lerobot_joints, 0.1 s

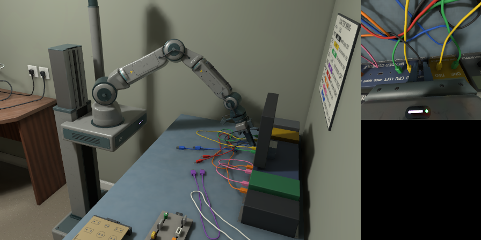R joints -29 55 -24 81 30 20 -6, 759 146 52, 51 0 -86, 1 100 0, 12. Torso joints 523. Base. Camera 838 -1073 710, -31 85 -43, 93 36 3
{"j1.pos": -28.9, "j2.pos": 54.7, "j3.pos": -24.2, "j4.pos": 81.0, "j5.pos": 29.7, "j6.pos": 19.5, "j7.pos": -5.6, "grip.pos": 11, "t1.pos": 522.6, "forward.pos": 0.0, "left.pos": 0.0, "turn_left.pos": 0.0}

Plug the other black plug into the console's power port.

{"j1.pos": -28.5, "j2.pos": 55.8, "j3.pos": -24.4, "j4.pos": 78.6, "j5.pos": 29.6, "j6.pos": 20.8, "j7.pos": -5.2, "grip.pos": 0, "t1.pos": 522.7, "forward.pos": -0.1, "left.pos": 0.0, "turn_left.pos": 0.0}
